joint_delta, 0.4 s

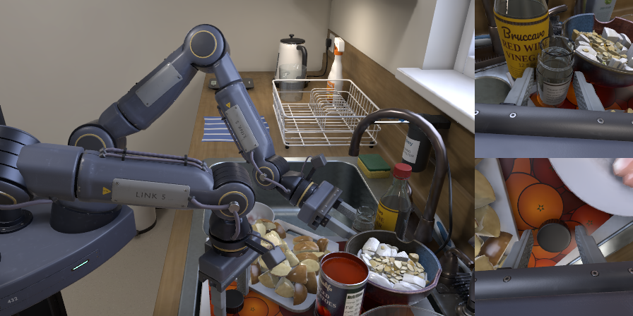R joints -34 76 18 43 -33 78 -136, 524 183 204, 0 0 -100, 13 -99 0, 55. L joints 44 36 15 102 157 32 -13, 608 475 237, 92 19 -34, 20 -98 0, 52. Torso joints 532. Camera 877 -165 735, -62 64 -45, 72 70 0

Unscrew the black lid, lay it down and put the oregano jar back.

R499495501500501505500500 L504492500511497504502500
